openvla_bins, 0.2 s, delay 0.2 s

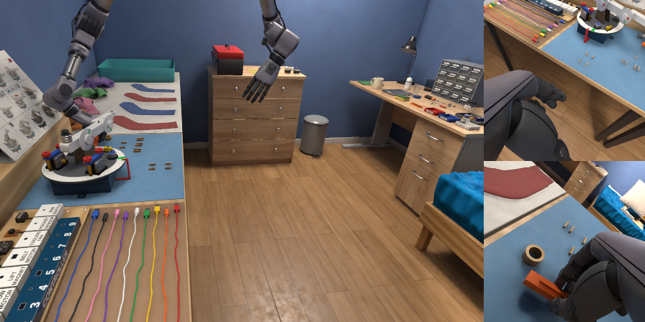R -623 -93 1275, -2 88 48, 96 -12 27, 11, tips 15 33 124, 21 58 126, 5 58 125, -12 41 57, -27 38 53. L 43 -296 1217, -40 48 78, 41 -67 62, 96, tips 15 12 123, 26 -105 124, 5 -106 125, -16 -106 122, -40 -102 103. Base. Camera 568, 5 -89 -46

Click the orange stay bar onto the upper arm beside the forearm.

132 108 100 125 134 130 0 128 128 128 128 128 128 128 128 128 128 128 128 128 128 128 128 128 128 128 128 128 255 128 128 128 128 128 128 128 128 128 128 128 128 128 128 128 128 128 128
